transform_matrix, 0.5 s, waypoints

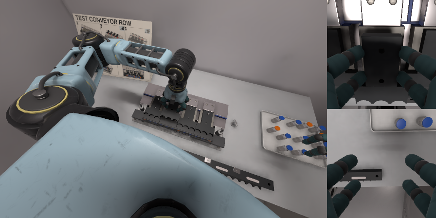R 382 -369 195, 0 0 -100, 20 -98 0, 56, tips 19 -36 131, 19 36 131, -19 36 131, -19 -36 131. L 330 114 115, 0 0 -100, 21 -98 0, 37, tips 19 27 130, 19 -27 130, -19 -27 130, -19 27 130. Base. Camera 106 31 550, 38 23 -90, 52 -86 0
right matrix: 0.980 0.197 -0.001 0.382 0.197 -0.980 0.000 -0.369 -0.001 0.000 -1.000 0.195; gripper: 0.056; thumb: 0.019 -0.036 0.131; index: 0.019 0.036 0.131; middle: -0.019 0.036 0.131; ring: -0.019 -0.036 0.131
left matrix: 0.978 0.206 0.004 0.330 0.206 -0.978 0.004 0.114 0.005 -0.004 -1.000 0.115; gripper: 0.037; thumb: 0.019 0.027 0.130; index: 0.019 -0.027 0.130; middle: -0.019 -0.027 0.130; ring: -0.019 0.027 0.130
base: 0.000 0.000 0.000

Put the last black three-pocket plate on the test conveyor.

right matrix: 0.978 0.206 -0.004 0.381 0.206 -0.978 0.001 -0.368 -0.003 -0.002 -1.000 0.195; index: 0.019 0.037 0.131; ring: -0.019 -0.037 0.131
left matrix: 0.978 0.206 0.000 0.331 0.206 -0.978 0.002 0.114 0.001 -0.002 -1.000 0.109; gripper: 0.022; thumb: 0.019 0.002 0.121; index: 0.019 0.011 0.113; middle: -0.019 0.012 0.111; ring: -0.019 -0.011 0.112
base: 0.000 0.001 0.000
